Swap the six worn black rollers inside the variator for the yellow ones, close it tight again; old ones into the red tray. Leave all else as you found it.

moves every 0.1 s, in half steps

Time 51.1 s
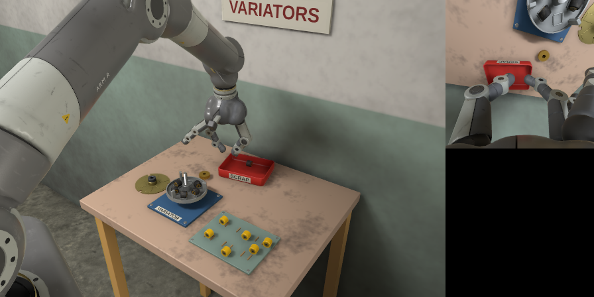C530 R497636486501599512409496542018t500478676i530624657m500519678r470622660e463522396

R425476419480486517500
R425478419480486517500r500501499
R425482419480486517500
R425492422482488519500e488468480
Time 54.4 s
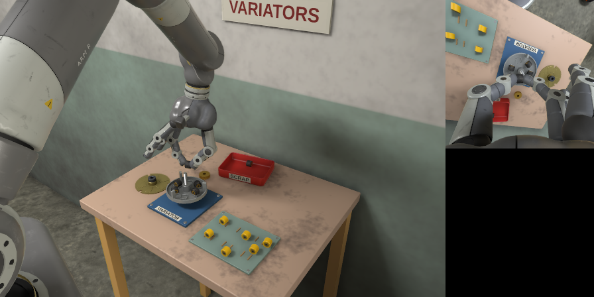C530 R475629462484599495409487538010t500483675i530601673m500516678r470601674e459506388

R566536584515542487500t500512495i500495502m500480491
R568548582518542487500t500515494m500477489r500498500
R569550581521542490500t500516493i500498501m500474488r500498501
R566550581522542491500t500518492m500472486r500497501
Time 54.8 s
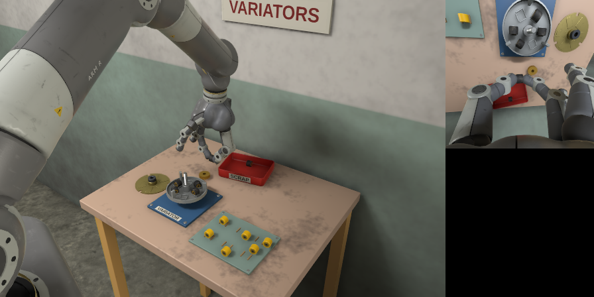C530 R489638481493599511424488564009t500483675i530596676m500515677r470598675e461519395

R568552582522542491500t500519491m500470485r500497501
R565552580524540493500
R561554573524538495500
R553556563523532497500
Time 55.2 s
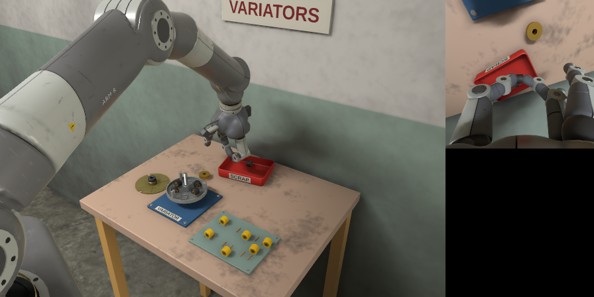C530 R504649499503596526446480582009t500483675i530595676m500515677r470595676e464536401

R533552538516518498500
R513540515507506498500
R501522504504502499500
Rt500517493i500499500m500474487r500499500
